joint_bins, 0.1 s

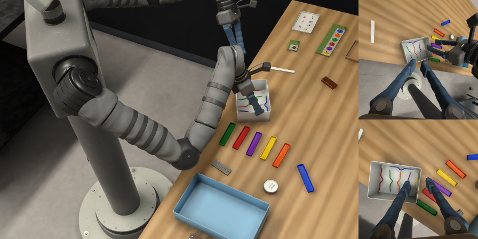R joints 43 26 -38 104 85 -139 -89, 592 -206 92, 33 -10 -94, 1 -99 11, 44. L joints 63 17 -50 87 -138 105 -15, 593 -35 196, 8 -55 -83, -62 -68 39, 14. Camera 194 -1144 1307, 8 62 -78, 96 -26 -11

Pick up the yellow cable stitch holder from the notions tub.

130 128 127 126 127 131 111 110 130 122 127 113 127 128 134 29
